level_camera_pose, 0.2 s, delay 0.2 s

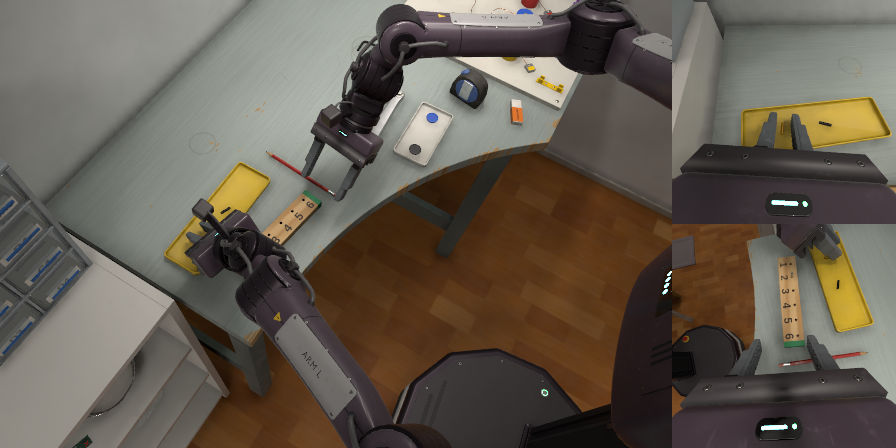R 36 815 503, -36 82 -45, -78 0 63, 66. L -180 861 418, -56 66 50, 67 0 74, 20. Camera 893, 6 89 46, 100 -7 0
R509704376464582455422500563066 L455715354444566550567500574020

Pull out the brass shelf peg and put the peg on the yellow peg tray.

R515698377464582455422500563102 L455714354444566550567500574020
